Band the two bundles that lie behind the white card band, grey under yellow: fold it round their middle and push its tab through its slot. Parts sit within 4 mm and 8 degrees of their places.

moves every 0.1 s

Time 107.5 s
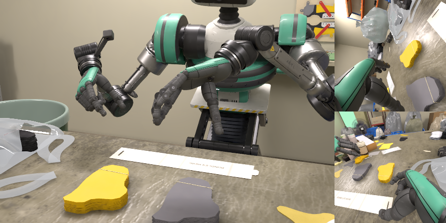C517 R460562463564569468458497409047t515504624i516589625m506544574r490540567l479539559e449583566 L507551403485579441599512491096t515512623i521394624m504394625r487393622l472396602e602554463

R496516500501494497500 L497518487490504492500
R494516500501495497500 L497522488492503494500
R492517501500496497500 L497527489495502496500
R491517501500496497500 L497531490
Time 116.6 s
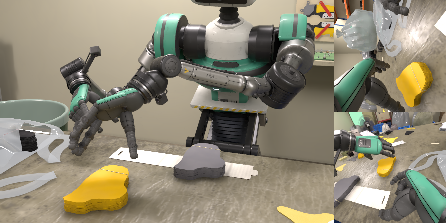C517 R456571464571566475466500406047t515504624i516589625m506544574r490540567l479539559e451585568 L466567410490575434599501487096t515512623i521395624m504394625r488393622l472397603e569547469

hold
hold
L500510496e501500500
L499519493e501498500
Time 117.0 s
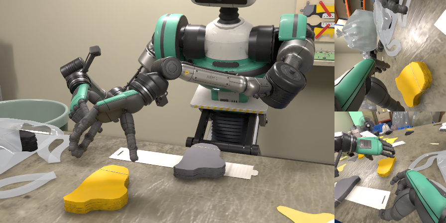C517 R456571464571566474466500406047t515504624i516589625m506544574r490540567l479539559e451585568 L466569409490575434599502487096t515512623i521395624m504394625r488393622l472397603e569547469

L500523492499499501500e502498499
L500520495e502499498
L500518497
L499516498
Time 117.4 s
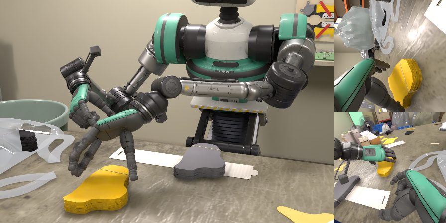C517 R456571464571566475466500406047t515504624i516589625m506544574r490540567l479539559e451585568 L466577406490574433599503488096t515512623i521395624m504394625r488393622l472397603e570547469

L499515499e499501501
L500514500e500497499
L501508500
hold
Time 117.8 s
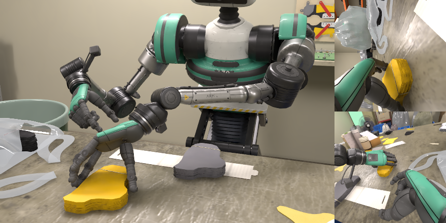C517 R456571464571566474466500406047t515504624i516589625m506544574r490540567l479539559e451585568 L466583406490574433599503488096t515512623i521395624m504394625r488393622l472397603e570547469

L500500500
hold
Lt500492502i500503501m500503500r500503500l500503502
Lt500490501i500505501m500505500r500505500l500504502
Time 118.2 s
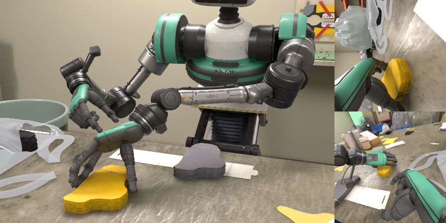C517 R456571464571566475466500406047t515504624i516589625m506544574r490540567l479539559e451585568 L466584405490574433599503488096t515511623i521395625m504394625r488394622l472398603e570547469

Lm500505500l500504502
Lt499500500i500499500m500505500r500504500l500503501
Lt500496501i500501500m500501500r500505500l500502501
Lt500492502i500504501
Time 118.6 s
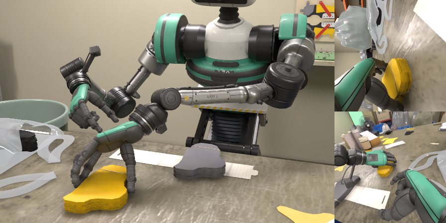C517 R456571464571566475466500406047t515504624i516589625m506544574r490540567l479539559e451585568 L466584405490574433599503488094t515507624i521397625m504398625r488400622l472402606e570547469

Lt500491502
Lm500503500r500502500
Lt500494501r500501500
hold
Lm500503501
L501497500
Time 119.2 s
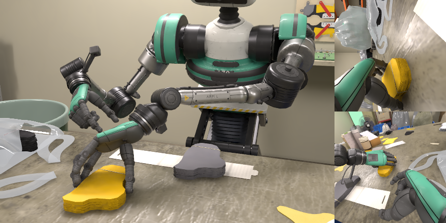C517 R456571464571566475466500406047t515504624i516589625m506544574r490540567l479539559e451585568 L466584405490574433599503488090t515503625i521400626m504398625r488404622l472403606e570547469

L506487503
L512476507
L519473511
L525478514
